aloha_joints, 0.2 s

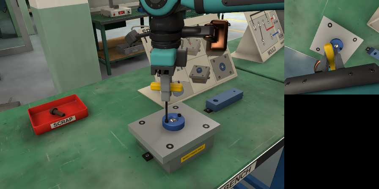R joints -9 4 89 0 87 166, 696 94 172, 1 -1 -100, 38 -92 1, 15. Camera 457 479 422, 56 -68 -48, -79 -60 -7
[-0.150, 0.072, 1.547, -0.008, 1.515, 2.898, 0.14]

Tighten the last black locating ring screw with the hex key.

[-0.149, 0.075, 1.534, -0.004, 1.532, 2.963, 0.00]
